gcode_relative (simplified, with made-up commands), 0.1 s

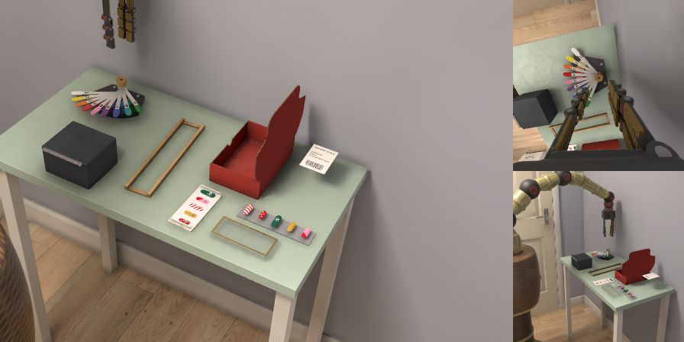R 769 241 185, 0 0 -100, 100 -1 0, 40. Camera -262 -800 1043, 65 39 -66, 57 -82 8

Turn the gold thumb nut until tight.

M2
